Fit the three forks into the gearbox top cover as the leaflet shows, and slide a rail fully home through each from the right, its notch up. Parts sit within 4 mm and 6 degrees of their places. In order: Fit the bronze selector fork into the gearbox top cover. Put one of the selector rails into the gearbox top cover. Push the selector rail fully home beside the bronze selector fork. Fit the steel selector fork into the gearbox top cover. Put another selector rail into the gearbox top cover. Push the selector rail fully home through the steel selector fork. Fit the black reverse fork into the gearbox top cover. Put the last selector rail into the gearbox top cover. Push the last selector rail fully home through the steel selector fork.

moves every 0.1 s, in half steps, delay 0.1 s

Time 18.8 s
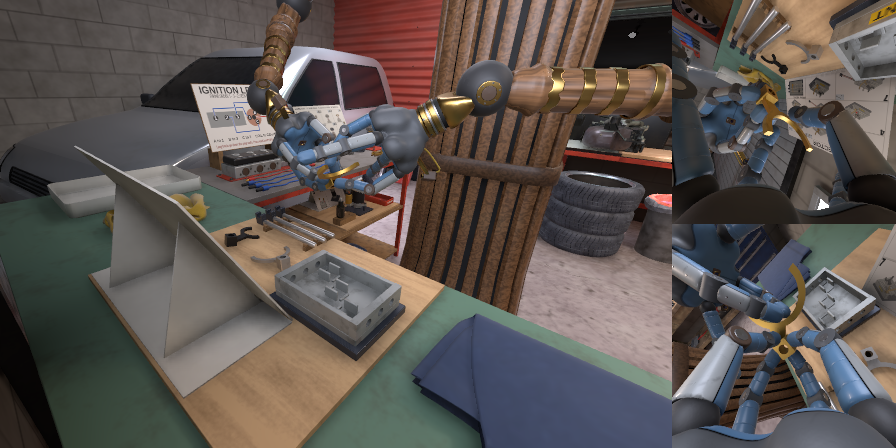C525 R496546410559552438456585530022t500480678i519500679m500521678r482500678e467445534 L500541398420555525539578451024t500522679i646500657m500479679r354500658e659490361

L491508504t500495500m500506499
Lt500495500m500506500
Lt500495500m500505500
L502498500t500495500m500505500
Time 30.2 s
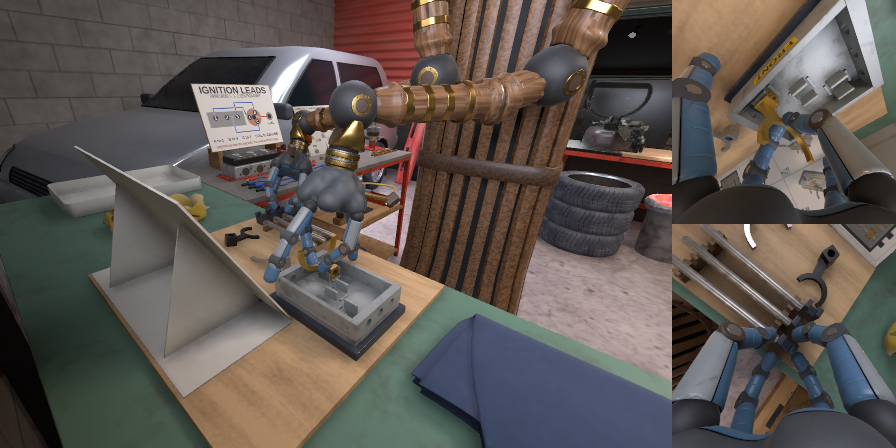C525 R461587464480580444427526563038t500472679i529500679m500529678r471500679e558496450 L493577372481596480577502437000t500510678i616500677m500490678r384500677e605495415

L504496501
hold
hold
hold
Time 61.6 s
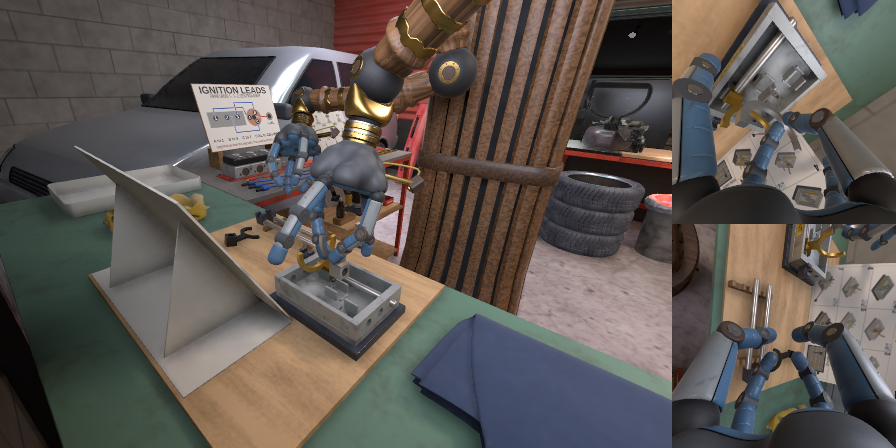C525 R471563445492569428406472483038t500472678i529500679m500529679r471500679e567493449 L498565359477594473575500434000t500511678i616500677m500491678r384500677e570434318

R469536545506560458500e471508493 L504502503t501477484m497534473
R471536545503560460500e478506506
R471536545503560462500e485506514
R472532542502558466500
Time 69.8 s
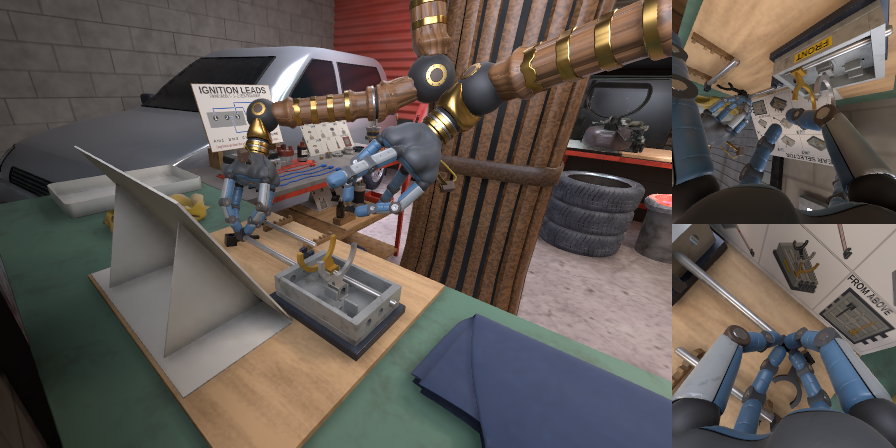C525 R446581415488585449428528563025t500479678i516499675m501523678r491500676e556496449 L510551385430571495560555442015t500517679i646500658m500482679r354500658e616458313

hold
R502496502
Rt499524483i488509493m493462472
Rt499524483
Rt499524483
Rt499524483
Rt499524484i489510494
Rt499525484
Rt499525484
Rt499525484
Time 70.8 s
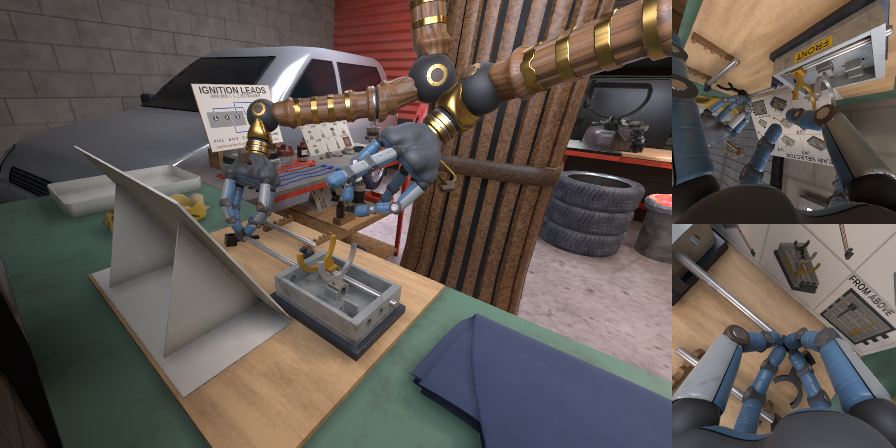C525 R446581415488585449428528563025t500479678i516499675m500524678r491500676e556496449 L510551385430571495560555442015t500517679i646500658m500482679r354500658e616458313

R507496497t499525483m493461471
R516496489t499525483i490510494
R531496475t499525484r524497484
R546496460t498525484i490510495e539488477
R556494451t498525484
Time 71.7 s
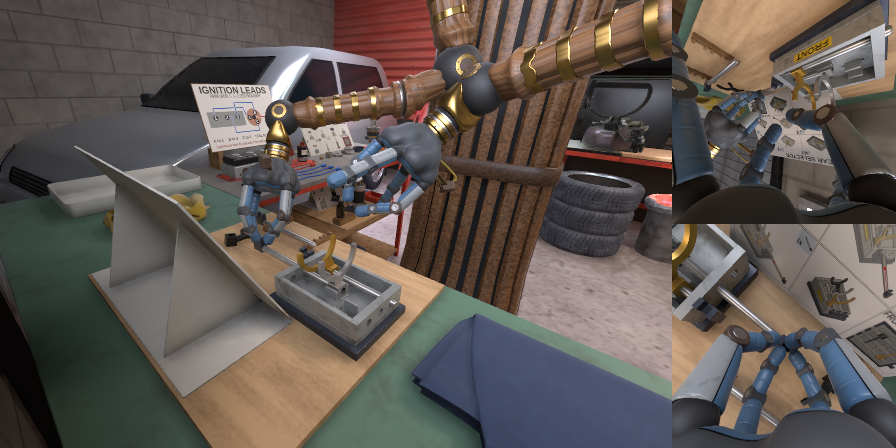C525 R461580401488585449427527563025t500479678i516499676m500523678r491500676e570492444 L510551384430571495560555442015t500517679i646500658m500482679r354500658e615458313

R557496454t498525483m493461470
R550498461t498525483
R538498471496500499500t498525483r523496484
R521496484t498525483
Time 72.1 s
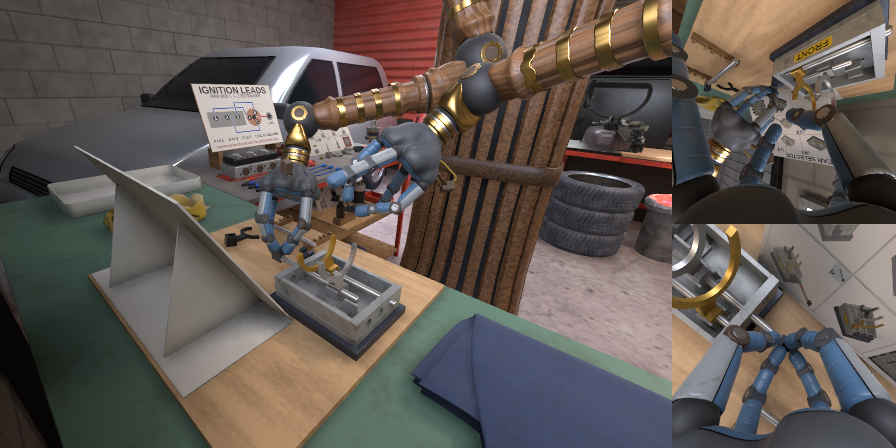C525 R473580391488585449427527563025t500479678i516499676m500523678r491500676e579487440 L510551384430571495560555442015t500517679i646500658m500482679r354500658e615458313

R509496496t498525483
Rt498525483
Rt498525483
Rt498525483
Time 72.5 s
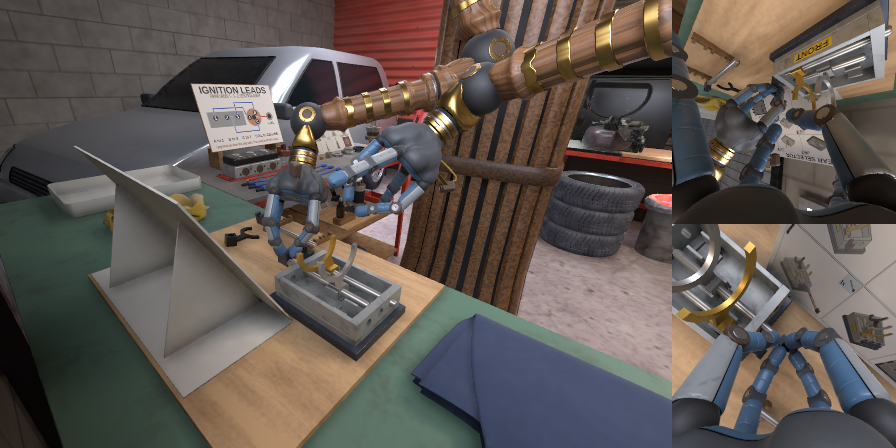C525 R476580389488585449427527563025t500479678i516499676m500523678r491500676e582486440 L510551385430571495560555442015t500517679i646500658m500482679r354500658e616458313

Rt498526483
R500498502500500500500t499520488i493508497m497469480r518497489
Rt500507497i498503499m498489495r506499497
R502498502t500499500i501500500m500501500r499500500
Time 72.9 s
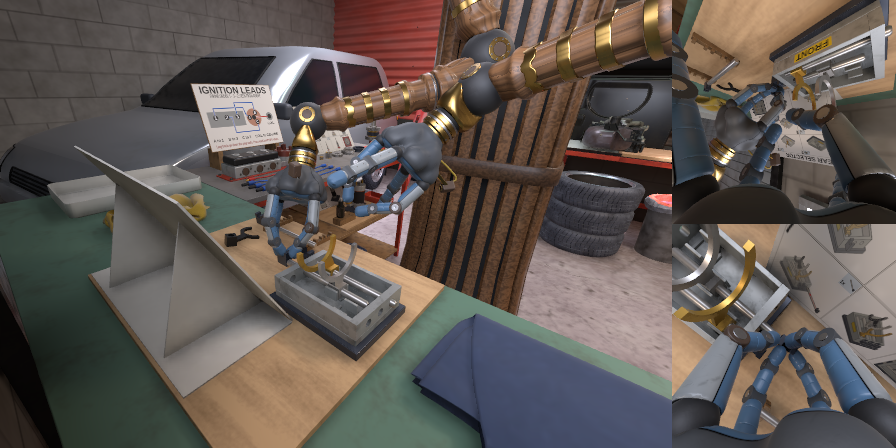C525 R476580389487585449427526563025t500479678i516499676m500524678r491500677e582486440 L510551384430571495560555442015t500517679i646500658m500482679r354500658e616458313

R502498502t500499500i501500500m500501500
Rt500498500i502500500m500501500r498500500
Rt500498499i503500500m500501499r497500500
Rt500497499i504500500m499502499r496500500
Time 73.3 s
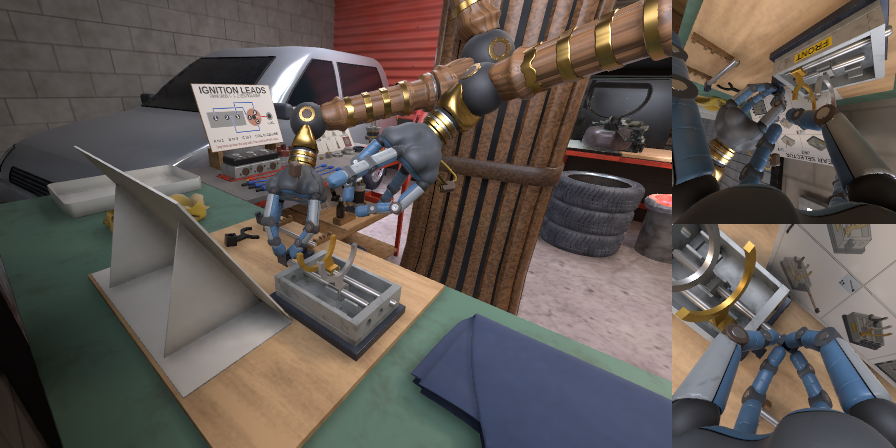C525 R476580389487585449427527563031t500476679i517499676m501526679r489500677e582486440 L510551385430571495560555442015t500517679i646500658m500482679r354500658e616458313

Ri504500500m499502499r497500500
Rt500501500i503501500
Rm500499500
R500498502m500498500
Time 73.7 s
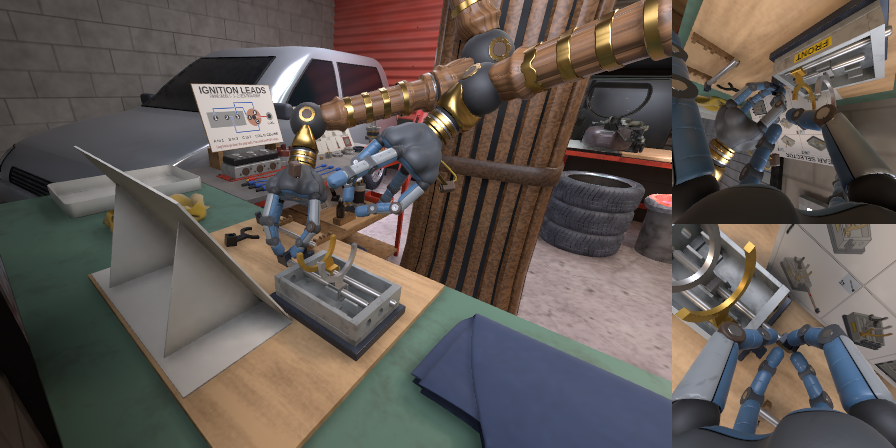C525 R476580389488585449427527563034t500475678i522499676m500528678r486500677e582486440 L510551384430571495560555442015t500517679i646500658m500482679r354500658e616458313

R499488504
R499476506498496500500
R491470506493476497500t500499500i501500501r495500500
R479470504489458494500t500498501i503500502m500500501r489500502e422542534
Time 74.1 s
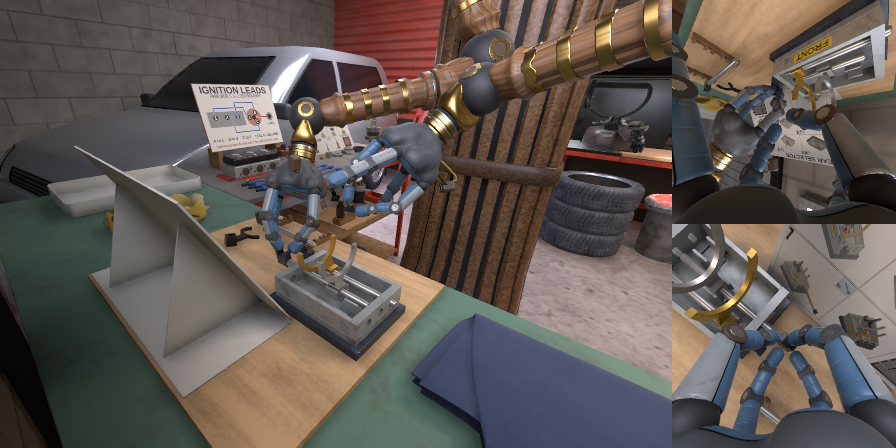C525 R476577389490584447425528560031t500476678i522500676m500526678r486500677e582486440 L510551384430571495560555442015t500517679i646500658m500482679r354500658e615458313

R471482503483446491500r489500502e392548531
R469496502477440492500i503500502r492500502e372548541
R467504504475440491500r496500501e362542551
R469512502473444493500t500499500
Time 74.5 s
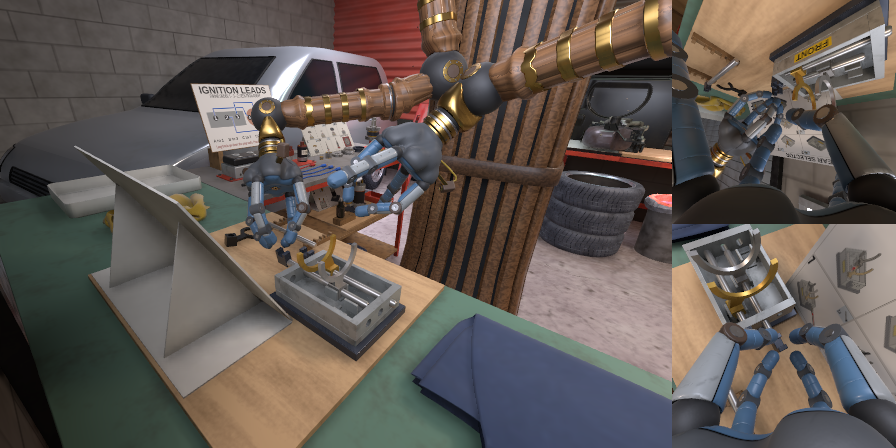C525 R471574389517577438410538521033t500474679i525499678m500526679r475500679e562495448 L510551384430571495560555442015t500517679i646500658m500482679r354500658e616458312

R478518500475452493500i501501500
R495520495483470495500
R508516491490486498500i501500500
R519508485
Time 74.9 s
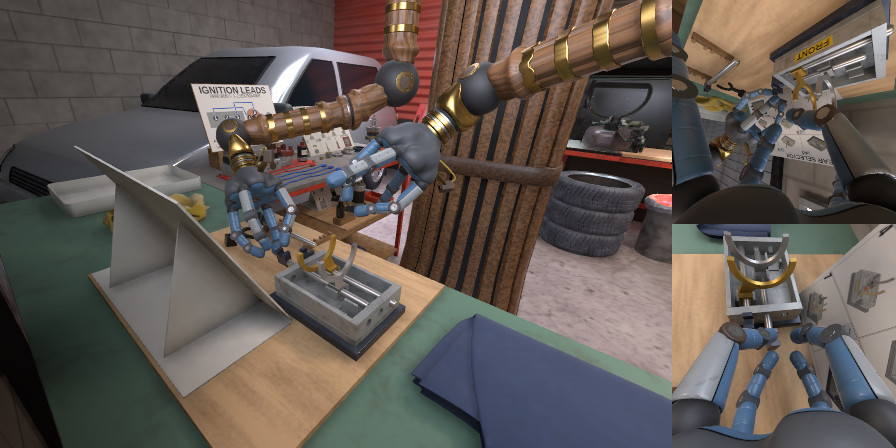C525 R468578388539566436410542488034t500473679i526500678m500526679r474501679e538499457 L510551385430571495560555442015t500517679i646500658m500482679r354500658e616458312

R523502484r499499500
R521498486
R512498492
R504498499r499498500
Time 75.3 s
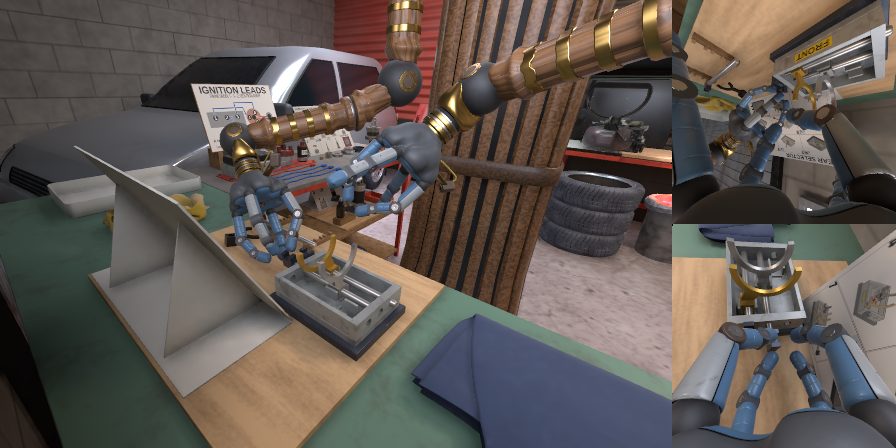C525 R471578385540565435410542487034t500473679i527500678m500526679r473501679e539499457 L510551385430571495560555442015t500517679i646500658m500482679r354500658e615458313

R500498502
hold
hold
Rr500501500
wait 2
R496500497
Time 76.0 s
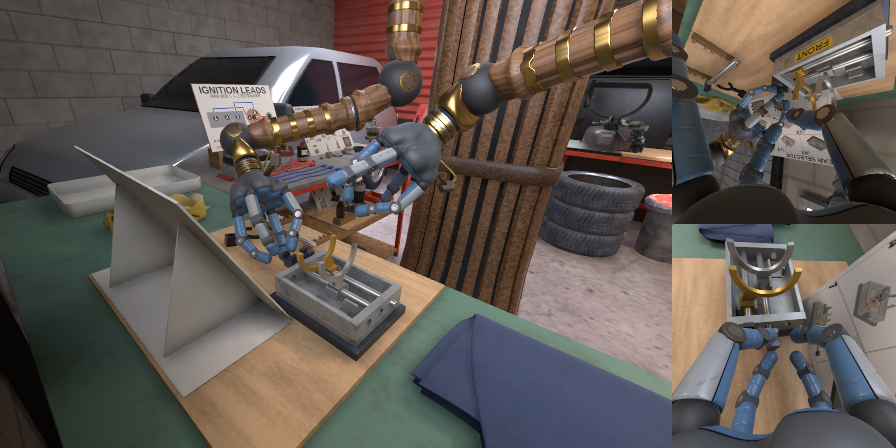C525 R471578385540565435410542487034t500473679i527500678m500526679r473500679e539499456 L510551385430571495560555442015t500517679i646500658m500482679r354500658e616458313

R491504492
R493508495
R500510500
R504506501
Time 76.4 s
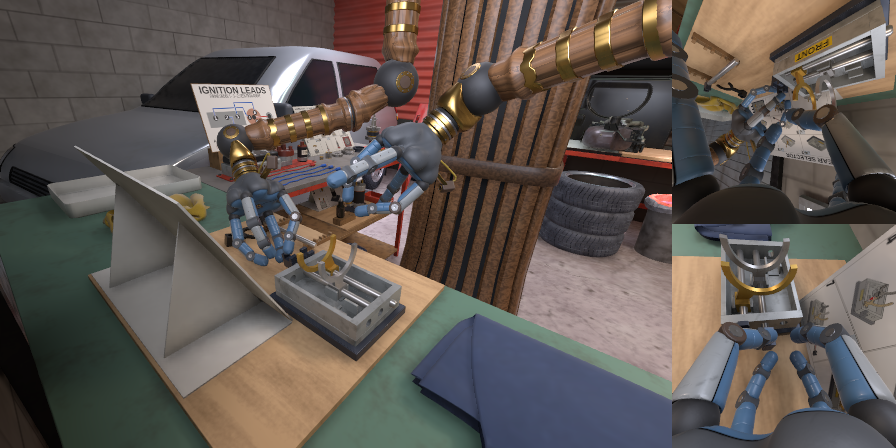C525 R470579384540565436410542487034t500473679i527500678m500526679r473500679e536499457 L510551385430571495560555442015t500517679i646500658m500482679r354500658e616458313

R504504503t500501500
R507502507
R510502510
Rt500502500
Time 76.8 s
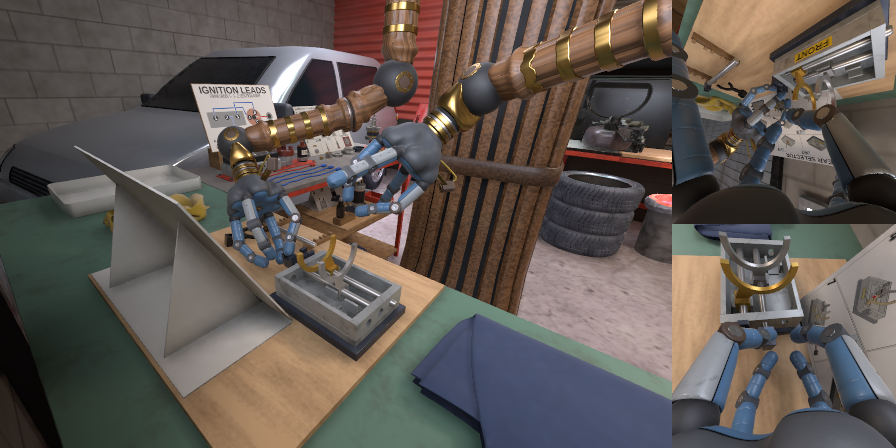C525 R470580384540565435410542487035t500472679i527500678m500526679r473500679e537499457 L510551385430571495560555442015t500517679i646500658m500482679r354500658e616458313

hold
R513504494
R521504486
R524504482
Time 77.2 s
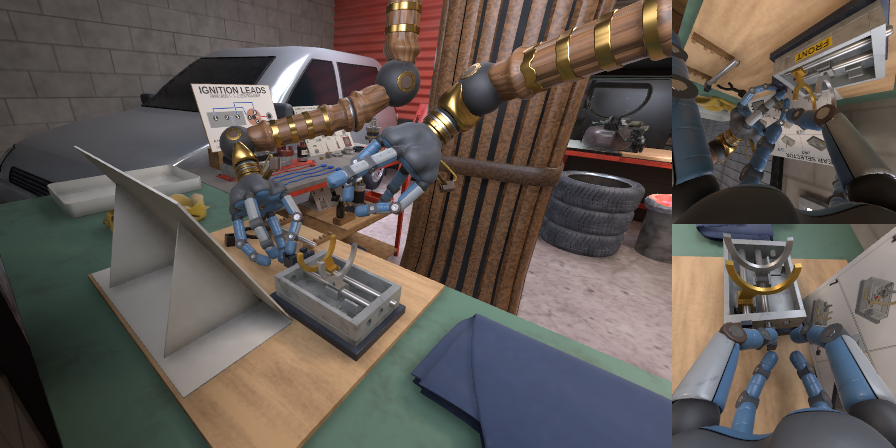C525 R471580384540565435410542487032t500475678i527500678m500526679r473501679e538499457 L510551385430571495560555442015t500517679i646500658m500482679r354500658e615458313

R521504484r501499500
R514502492t500499501
R506500499t500498501r501498500
R502494502
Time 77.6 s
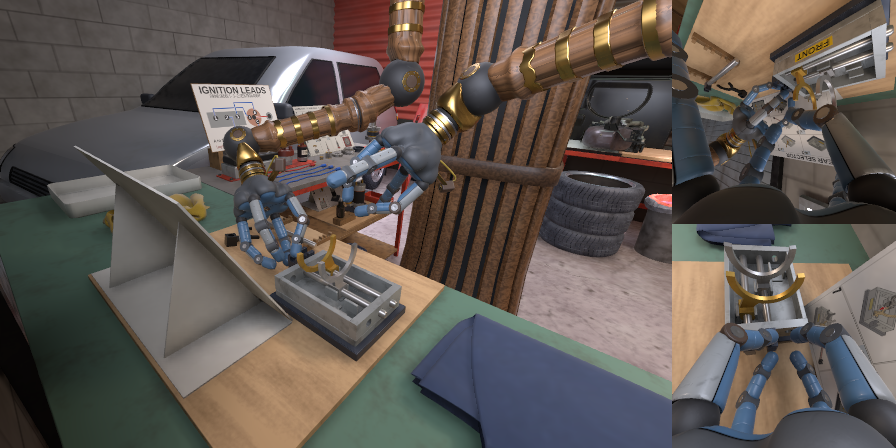C525 R474580382540565435410542487032t500475678i527500678m500526679r473501679e540499456 L510551385430571495560555442015t500517679i646500658m500482679r354500658e615458313

R499488504
R490476510t500499500
R480468521
R470472539r500501500
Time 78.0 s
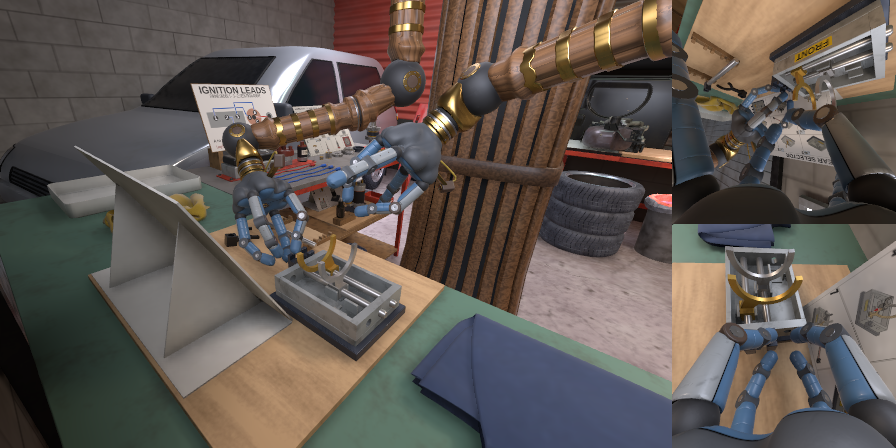C525 R473577383540565435410542487034t500473679i527500678m500526679r473499679e541499456 L510551384430571495560555442015t500517679i646500658m500482679r354500658e616458312

R468480549
R480488533
R494496511
hold
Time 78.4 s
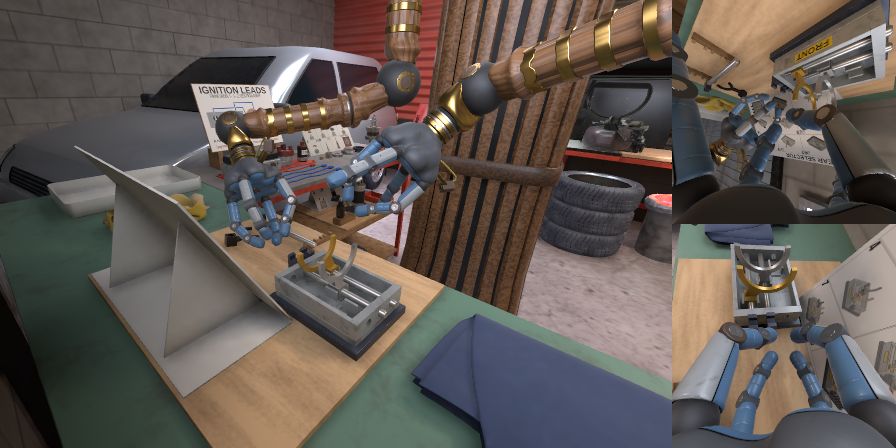C525 R467572391539565435410542487034t500473679i527500678m500526679r473500679e538499457 L510551385430571495560555442015t500517679i646500658m500482679r354500658e616458312

hold
hold
hold
R488500512507494507500t500498500i503500500m500503500r497500500
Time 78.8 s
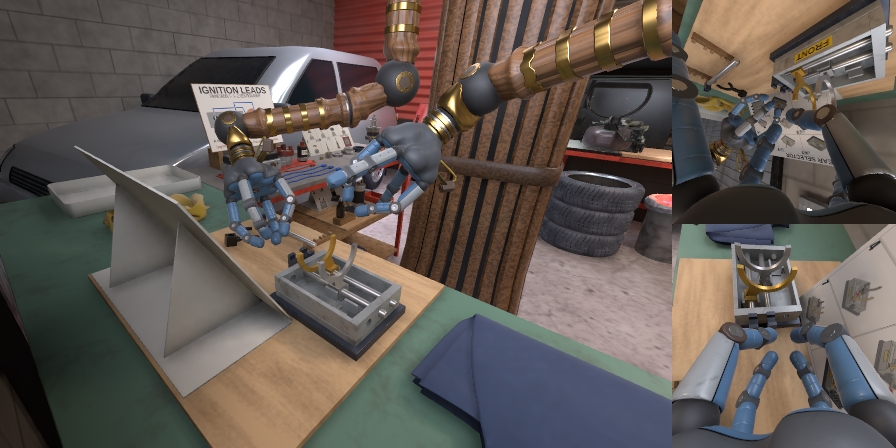C525 R467573391540565435410542487034t500473679i527500678m500526679r473500679e537499458 L510551385430571495560555442015t500517679i646500658m500482679r354500658e615458312

R471502525515486515500
R450502541528474524500t500498500m500503500
R430504556539464532500
R419506564545458533500
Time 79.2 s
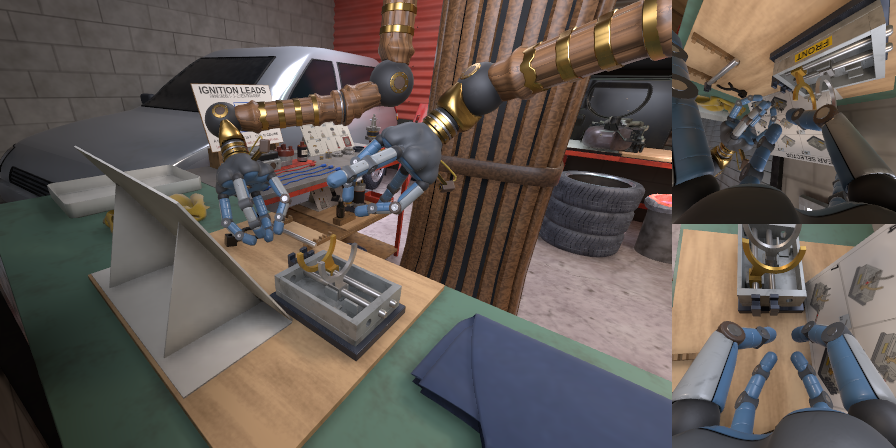C525 R460574397538576448408534481039t500471679i529500678m500529679r471500679e532500459 L510551385430571495560555442015t500517679i646500658m500482679r354500658e615458312

R416508566547454531500
R419508564547454529500
R428506560546458525500
R447504545535468519500e450490505
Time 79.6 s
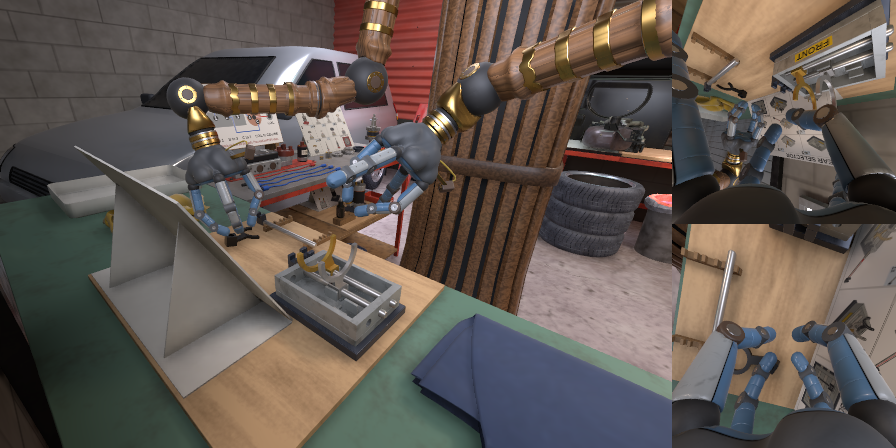C525 R442577412529595489411522460040t500470679i529500679m500530679r471500679e517498461 L510551385430571495560555442015t500517679i646500658m500482679r354500658e615458313

R466502528522478512500
R485500515513490507500
hold
R504498501
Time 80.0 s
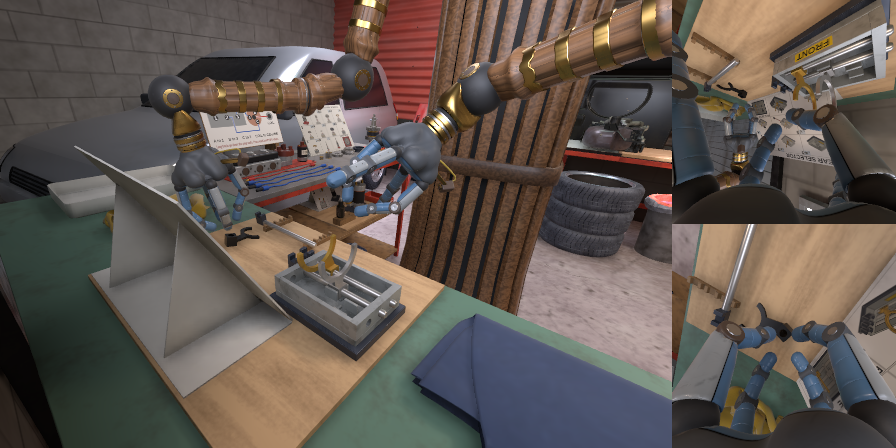C525 R432578420520597511417523449040t500470679i529500679m500530679r470500679e510497462 L510551385430571495560555442015t500517679i646500658m500482679r354500658e616458313

hold
hold
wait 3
R504500501
hold
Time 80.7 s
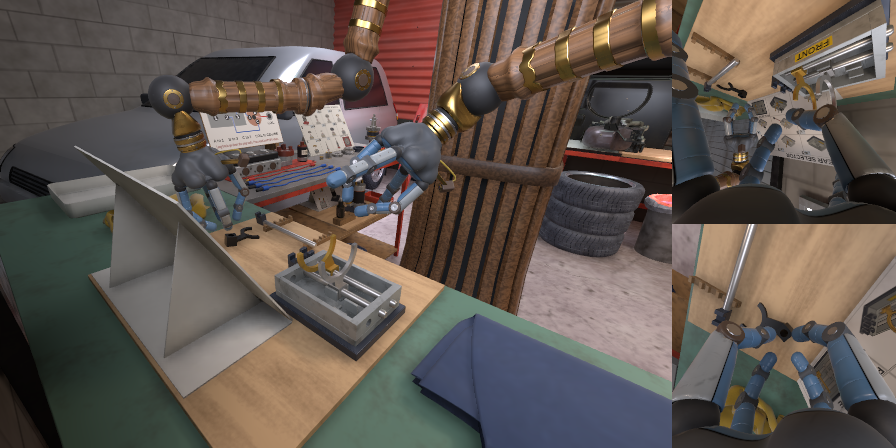C525 R432578420519597512417523449040t500470679i529500679m500530679r471500679e510497461 L510551385430571495560555442015t500517679i646500658m500482679r354500658e616458313

R504498501
hold
hold
R506512501 Lt500506500m500495500
R507526503 Lt500511500m500489500
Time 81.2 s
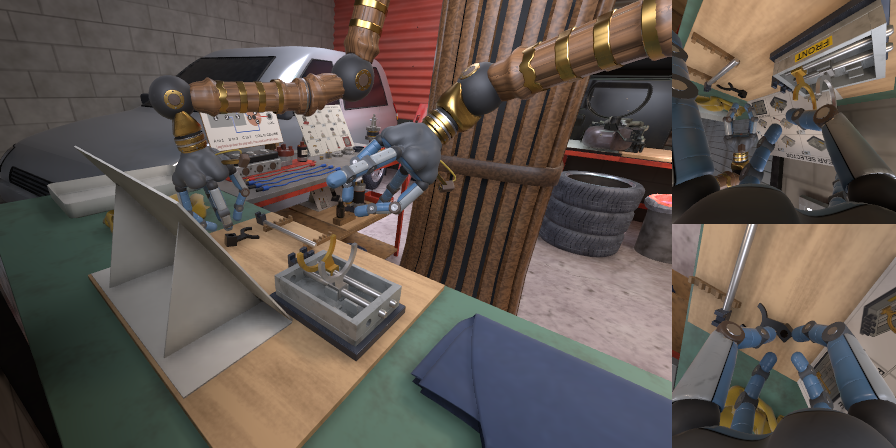C525 R433578420519597512417523449040t500470679i529500679m500530679r471500679e510497461 L510551385430571495560555442016t500517679i646500658m500482679r354500658e616458313

R511536504 Lt500511500m500489500
R511540506
R509532506 Lm500496500
R507520503
